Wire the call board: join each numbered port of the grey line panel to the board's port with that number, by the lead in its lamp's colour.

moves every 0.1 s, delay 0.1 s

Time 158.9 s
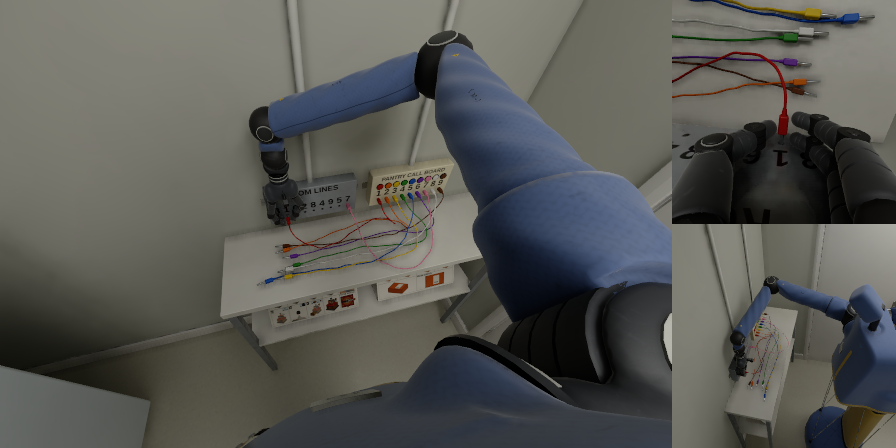C547 R455660408499600502404500472017t500479676i515519678m485518678e554535395 E478548

R501492493
R505490487502501499500i500501500
R511491479505501498500
R516495473507502497500e503492499
R517500472507502497500e500490499
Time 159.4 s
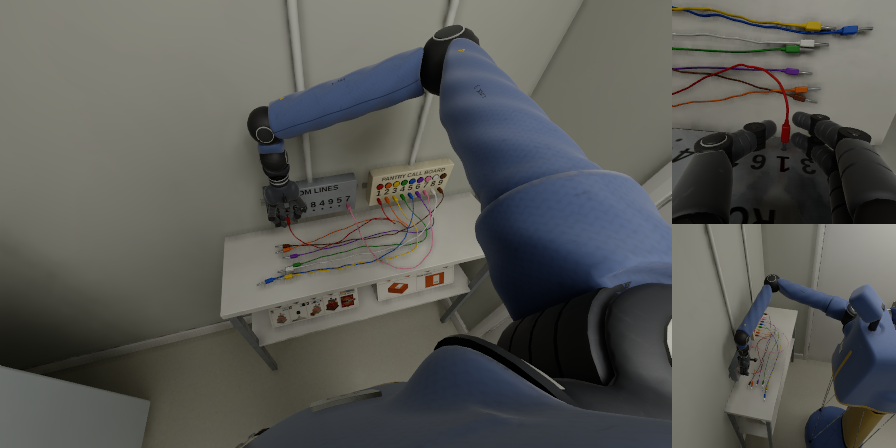C547 R458657401501600507404502473019t500479677i515520678m485520678e556532395 E478548

R514506480506502497500e494487499
R508511493e492490499
R503511503
R499505508
R498500511
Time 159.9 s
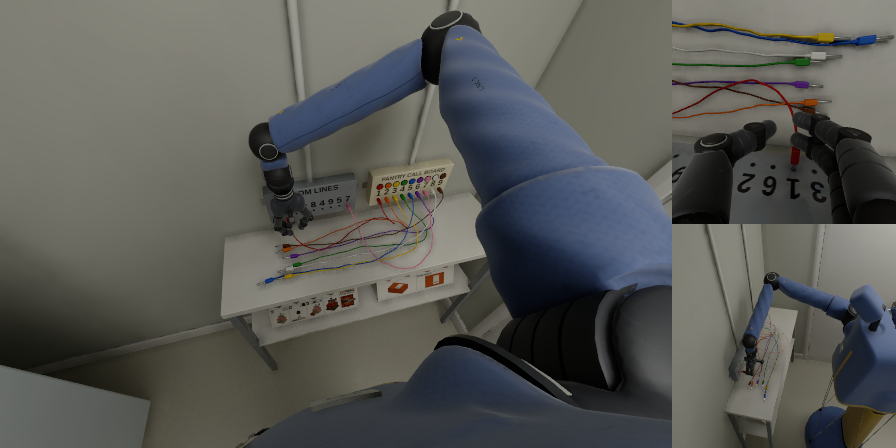C547 R463661397504599513403507475019t500479677i515520678m485520677e554527395 E478548

R497498512
R497498512m500501501
R496498515
R496499517m500501502
R496500516
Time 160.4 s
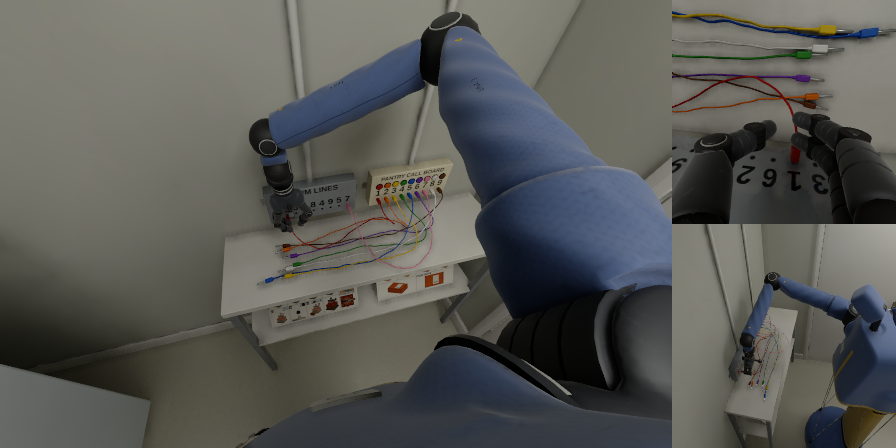C547 R462660402504599512404507474019t500479677i515520678m485520678e553528396 E478548

R497499514
R498499513
Rm500502502
hold
hold
R498498501t500498500i500501500m500504502
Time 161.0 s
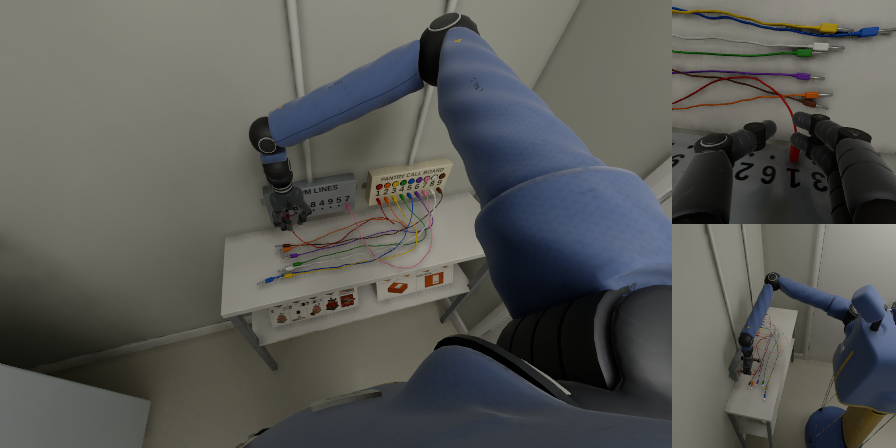C547 R461660403504599511404507472019t500479677i515520678m485519678e553528396 E478548

R497496489e499497500
R495495474502500500500t500499500m500504501e495496500
R493493463501494500500i500501500e491494499
R491495461499484499500m500501500
R488498467498475498500m500499499
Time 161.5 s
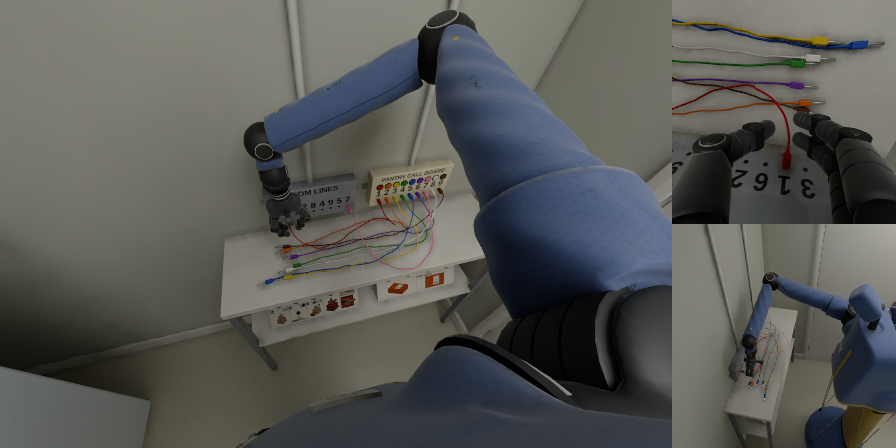C548 R460659392503599513405507470023t500477677i515521678m485523679e551526394 E478548

R485502473497471498500
R484505475497470498500e485501500
R483506476497469499500e483500499
R483505475497469499500
R484505475497470499500
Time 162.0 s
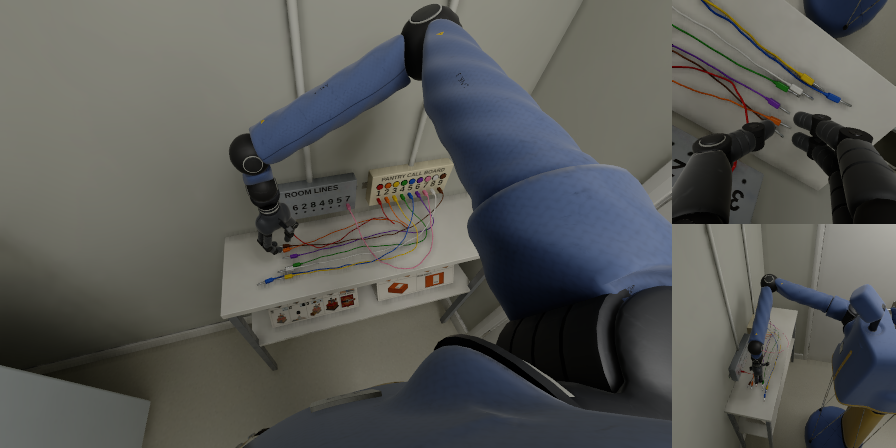C547 R453661378500599510432507427022t500477677i515522678m485522678e543525394 E478548

R485507476498470499500
R486510478498470499500e483503499
R486512478497469499500
R487513480497469498500
R487515480497470498500
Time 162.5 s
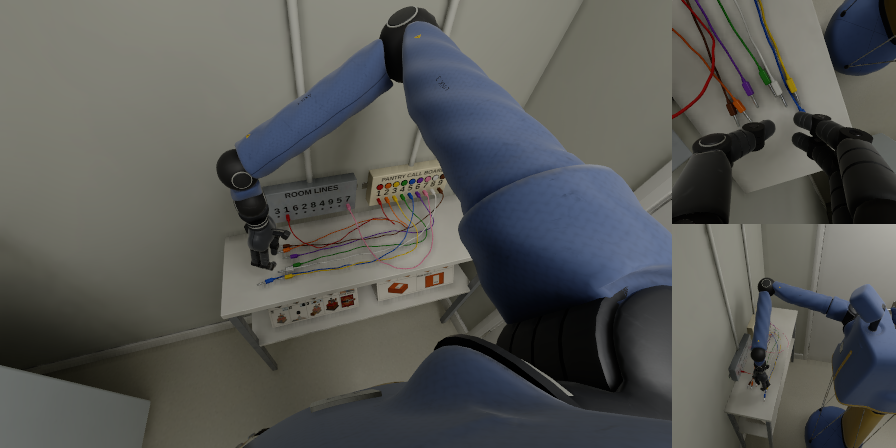C547 R445666367498600505481505402022t500477677i515522678m485522678e533526393 E478548

R488517482498470499500
R489518483498470499500e479508497
R491516487498476499500e481506497
R493512490498483499500
R497506494499491500500
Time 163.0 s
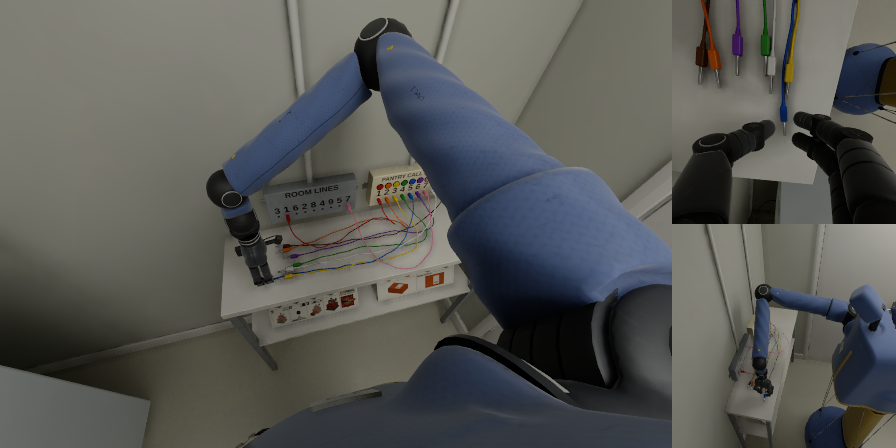C547 R439675358500600500533500406022t500477677i515522678m485522678e521529392 E478548

hold
hold
R499499499500500500500
R499499499
hold
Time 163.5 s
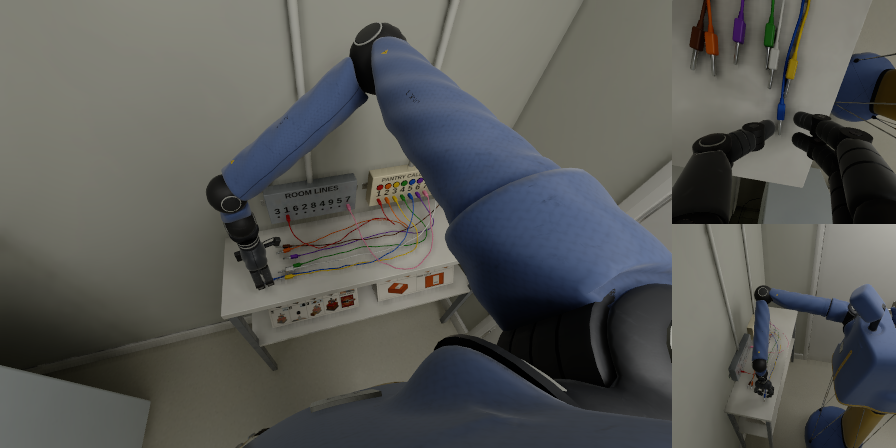C547 R439677357500600499541499409022t500477677i515522678m485522678e520531392 E478548

R500500499m500499500
R502505502501501500500t500505499i500496499m500496499
R505511505501502500500t500502500i500498500m500497500
R505514506500502500500t500506498i500495499m500495498
R504515504500502500500t500499500i500500501m500500501
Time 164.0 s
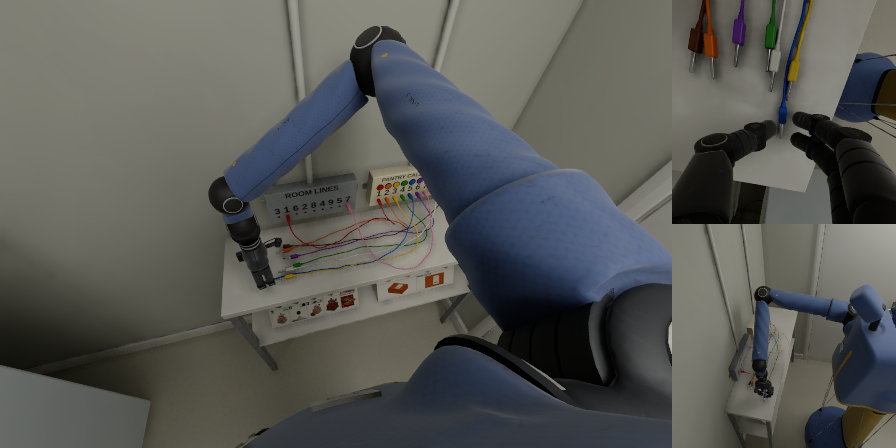C547 R440680358500600500540500408017t500480676i515519678m485519678e520532392 E478548

R502514501t500499501m500501501
R500512499
R499508498
R499505498
hold
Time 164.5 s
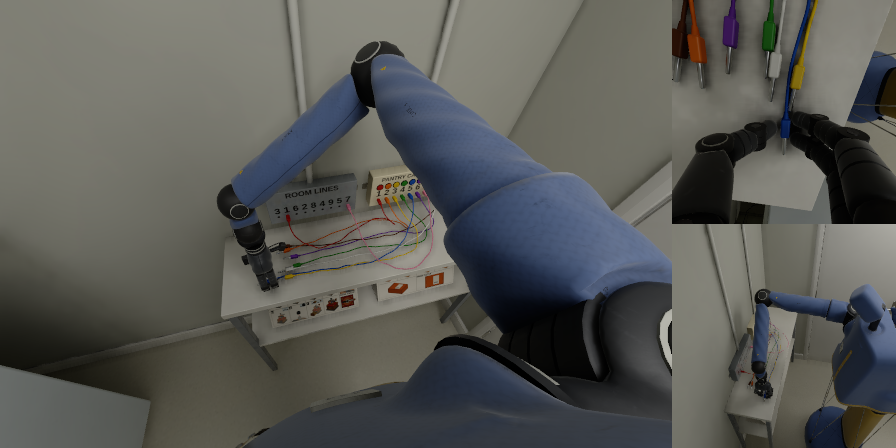C547 R441686360500600500538500408017t500480677i515519678m485519678e521538392 E478548

hold
Rt500505500i500494500m500494500
hold
Rt500505500i500494500
Rt500501500i500499500m500498500
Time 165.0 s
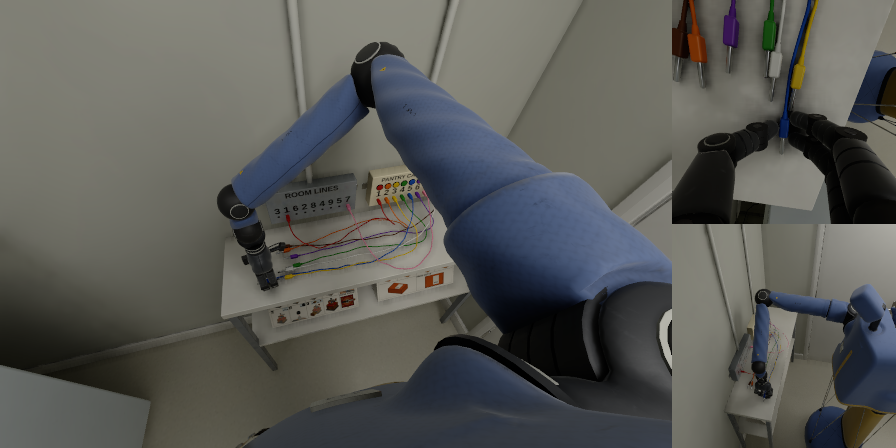C547 R441687360500600500538500408011t500482677i515516679m485516678e521538393 E478548

Rt500508497i500494498m500494498
Rt500515493i500488495m500489495
Rt500521490i500484493m500484493
R500503498t500519491
R500499498
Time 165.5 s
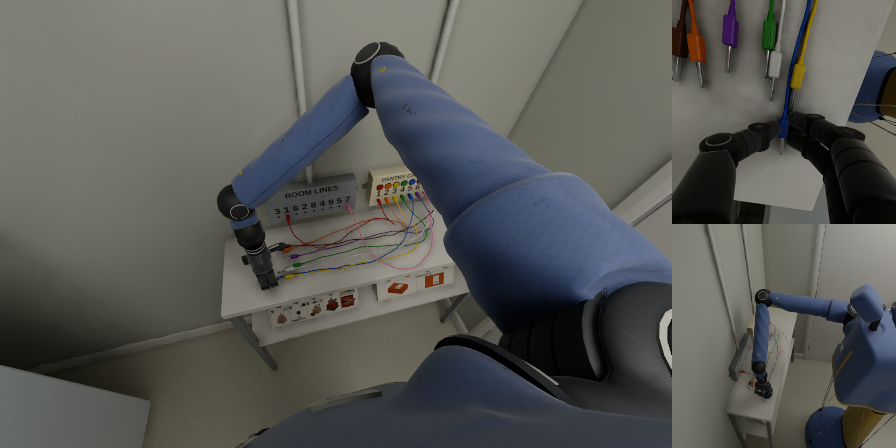C547 R441687360500600500538500408007t500484676i515514678m485514678e521538393 E478548

R501491497
R501480498e505486500
R501469501500502500500e506477499
R501462512501507500500
R502458528501513500500
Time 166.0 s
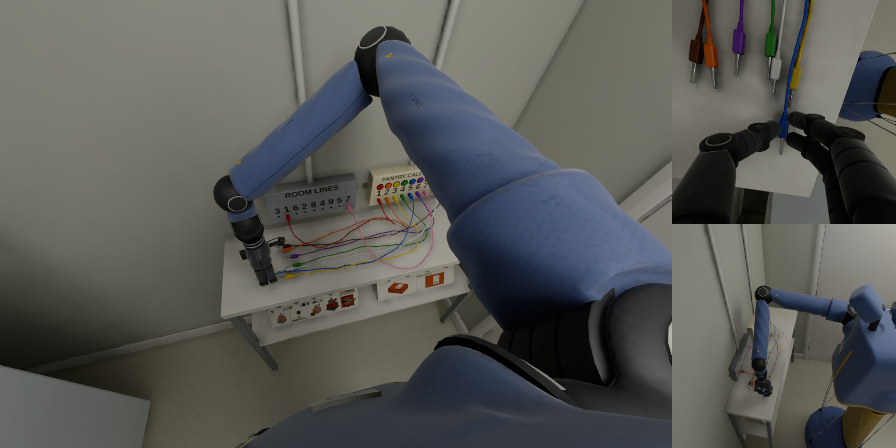C547 R441678360500600500536500407007t500484676i515514678m485514678e522532392 E478548

R506457542501518500500
R512459546500520500500e534476501
R520466540501523500500
R527476531502526500500
R535487521502528500500
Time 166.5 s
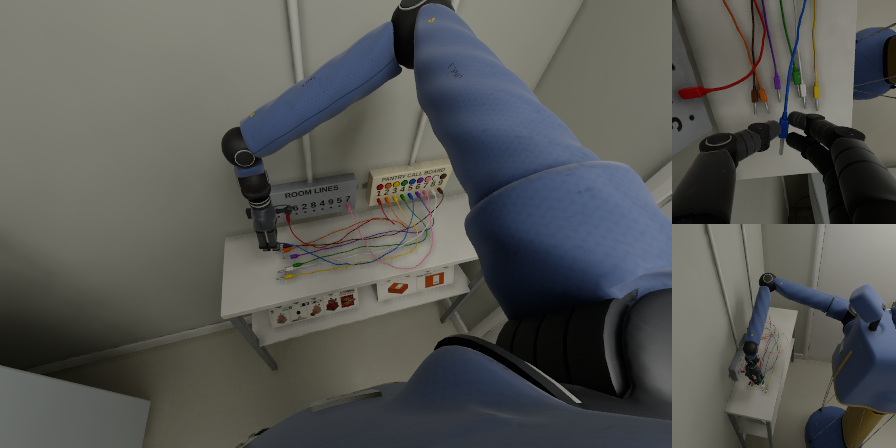C547 R448658381499600502501502400007t500484676i515514678m485514678e538519393 E478548

R542495515502530500500e545504502
R547500511502530500500e545504500
R549501510502530500500e549507499
R550502509502530500500e549508497
R551503509501530500500e549508495
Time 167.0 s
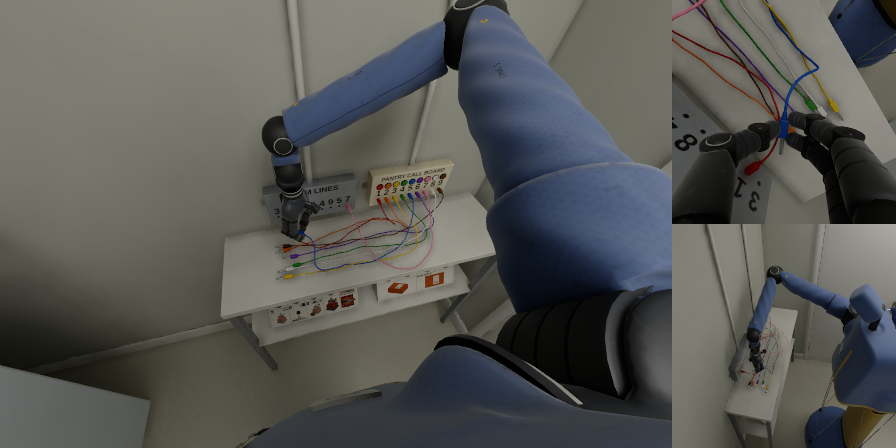C547 R471657389500600505449504414007t500484676i515514678m485514678e562520393 E478548

R550503509501529500500e548508493
R550502509501529500500e548507491
R549502510502529499500
R547503511502529499500
R540504510501525500500
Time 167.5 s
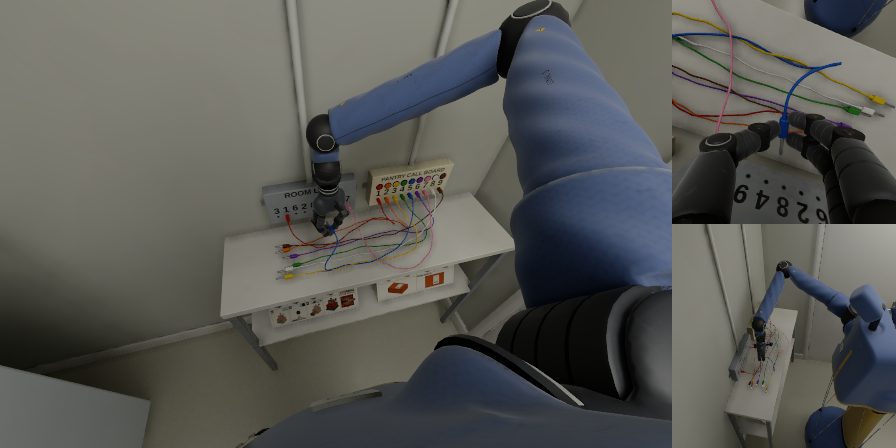C547 R498658394502600506412505453007t500484676i515514678m485514678e587523389 E478548

R530503508501519500500
R518501506501511500500e514504495
R506500502501505499500
hold
R499499498
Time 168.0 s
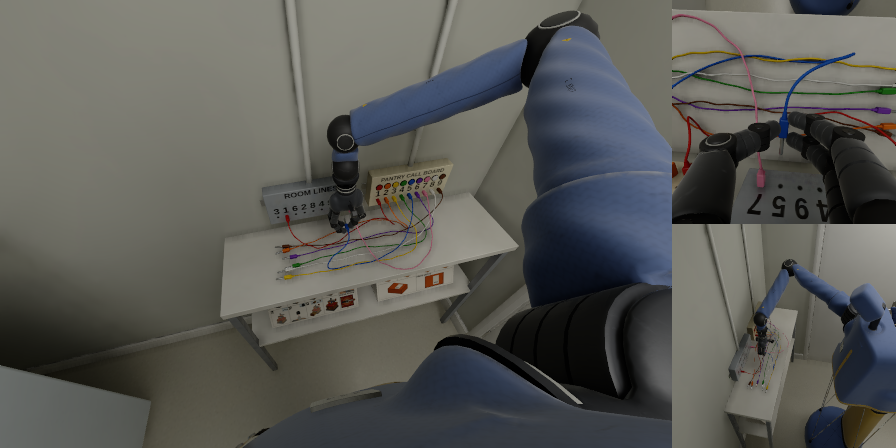C547 R509661398504600506403505476007t500484676i515514678m485514678e599526385 E478548

hold
R499499503500499500500
R496499512500498500500
R493499521500498500500
R491500529500497500500
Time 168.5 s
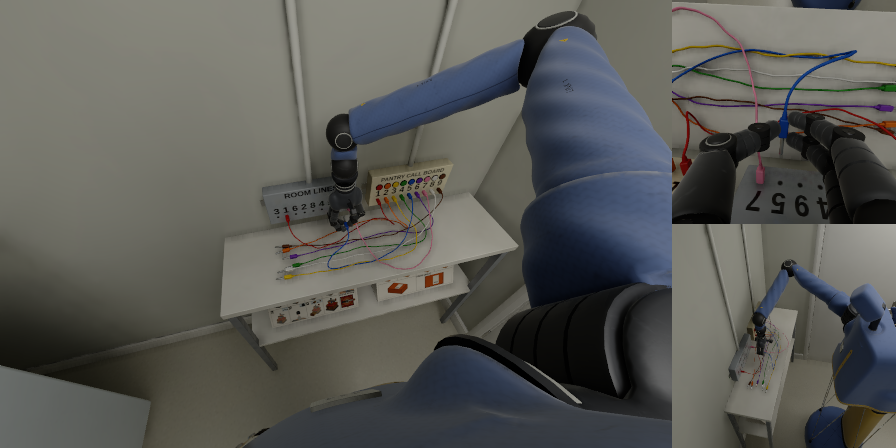C547 R508661402504600506403505474007t500484676i515514678m485514678e599526386 E478548

R491500529e489501504
R493499523e491500503
R495498515e494501502
R496498510e498501501
R497498507
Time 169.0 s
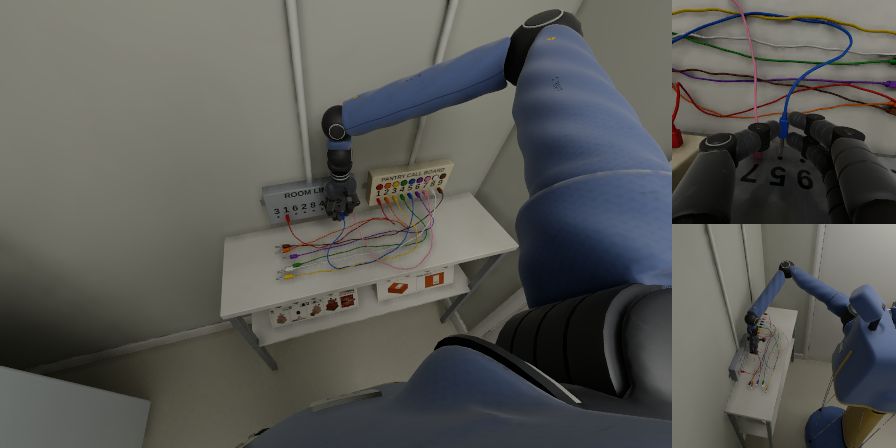C547 R505661414504600506404505472007t500484676i515514678m485514678e594526387 E478548

R498498506
R498498503
hold
R499498499
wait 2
R498498503
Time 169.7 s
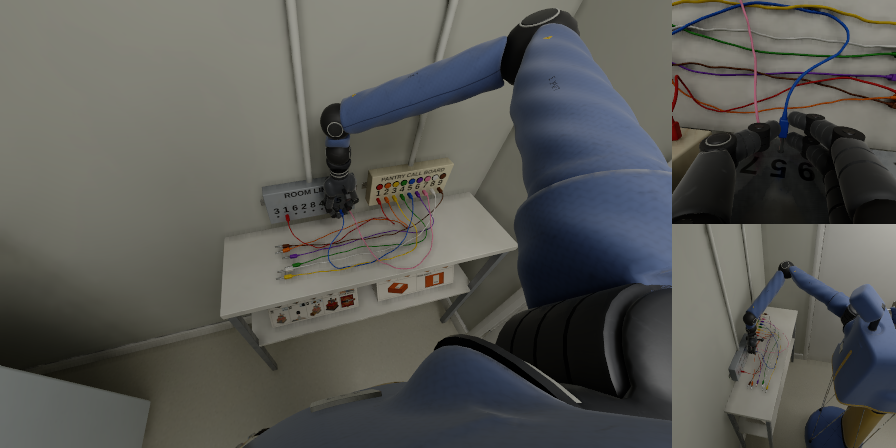C547 R504661416504600506404506472007t500484676i515514678m485513678e592525387 E478548

R497497507
R496496508
R497496508
R498497505
R498497502
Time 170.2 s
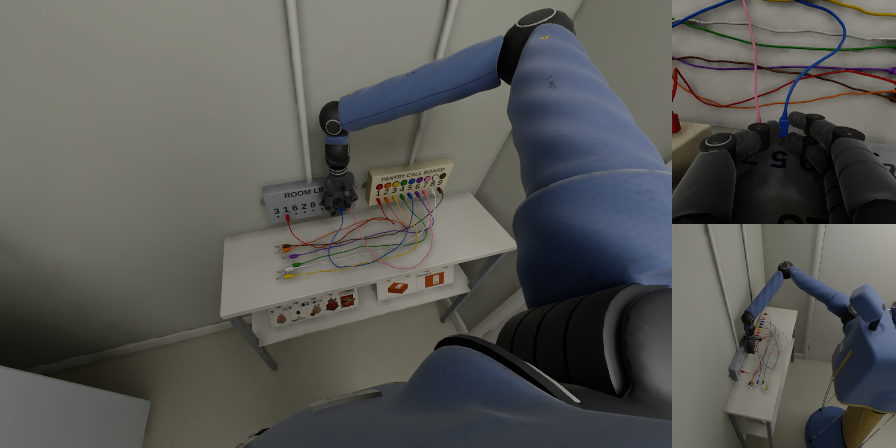C547 R503660420504600506404506472007t500484676i515514678m485514678e591526388 E478548

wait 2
Rt500514494i500488495m500489495
Rt500505499i500496499m500496499
Rt500499500i500501500m500501500
Rt500498500i500502500m500502500
Rt500497500i500503500m500503500
Ri500503500m500504500
Rt500497500
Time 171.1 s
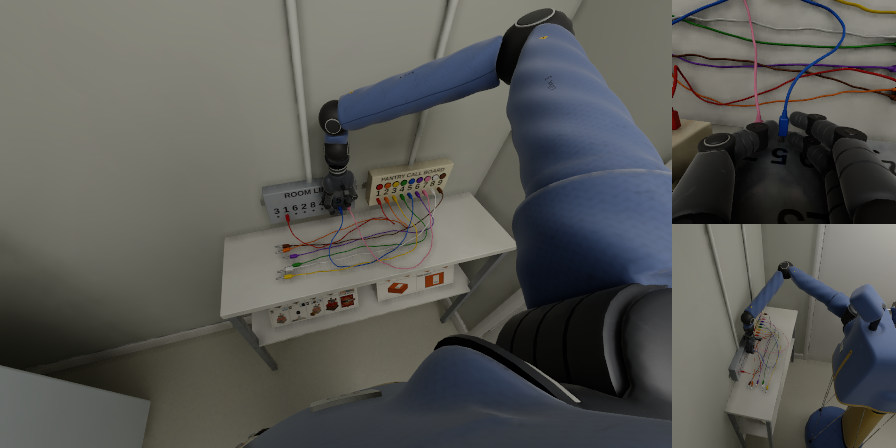C547 R503660421504600506404506472012t500482676i515517678m485515678e591526388 E478548

Rm500505500
Rt500497500
Rt500496500m500505501
R499497499m500505501
R500493496m500506502
R502490491m500505501
R508490482502501500500
R514492474504501500500t500501501i500501500m500500499e520497493
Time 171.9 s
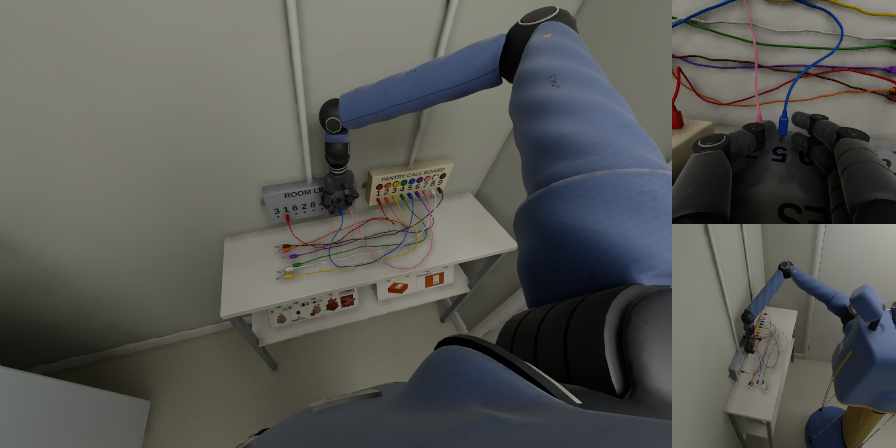C547 R504658419504600507404506472019t500478675i515519678m485521678e592525387 E478548

R518497471505501500500m500499500e523499492
R518502474504502500500t500501501e523502492
R513510485503501500500e513509496
R506513497e504510500
R500509506
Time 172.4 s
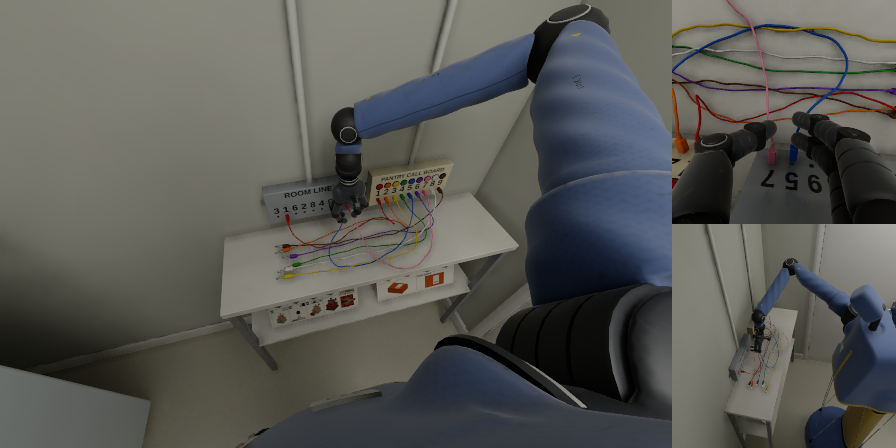C547 R511659408503599514403507475019t500479677i515520678m485521678e602524384 E478548

R497502509
R497498510
R497496511500501500500
R496496512
R495497513
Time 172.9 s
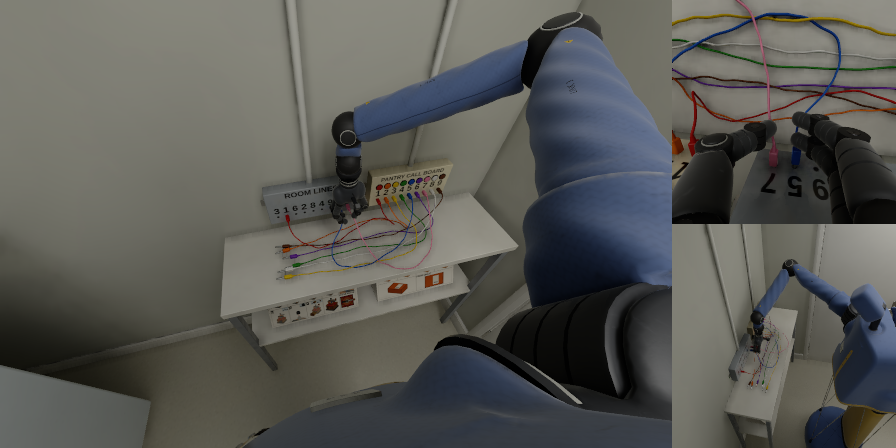C547 R511661412504599513404507474019t500479677i515520678m485520678e601526385 E478548

R495497512
R496497513
R496497513
hold
Rm500499500
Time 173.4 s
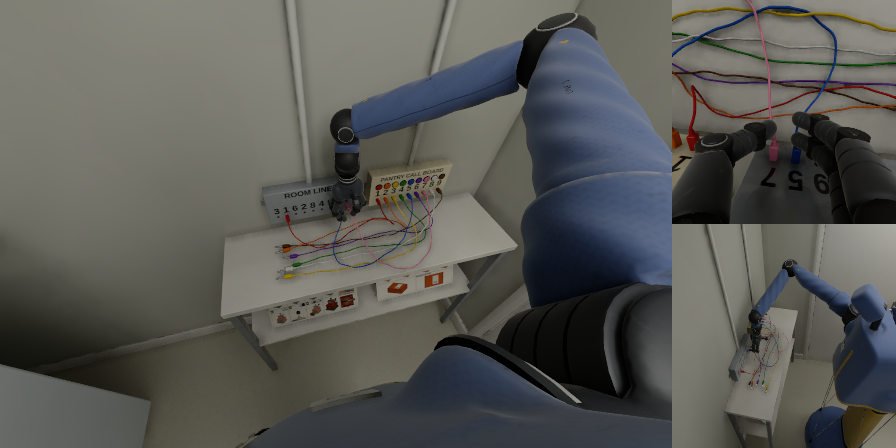C547 R511661415504599512404507473019t500479677i515520678m485521678e599527387 E478548

hold
hold
R496495501t500498500i500502500m500501501
R494493489503503501500e503495498
R490491475502500501500m500502501
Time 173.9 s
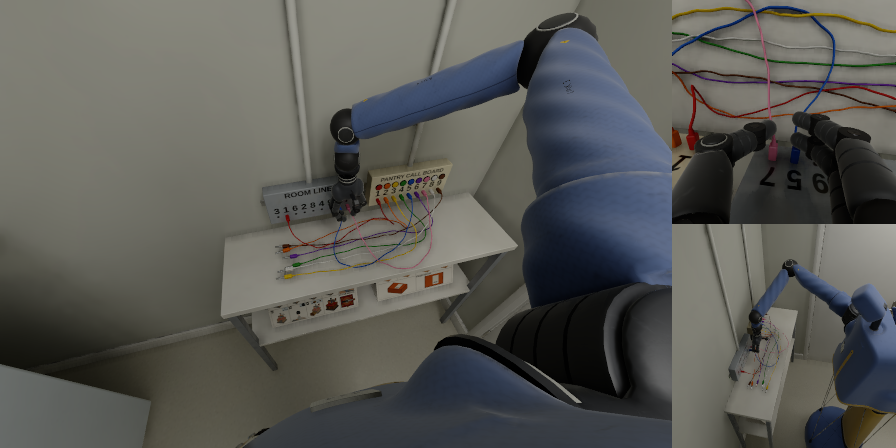C547 R510661413504599512404507473020t500478677i515520678m485519678e599527386 E478548

R483489465501495500500
R470491464499485499500m500502500
R458495471498475499500e464497511
R451498478497471498500e459495512
R450499480496470498500e456497511
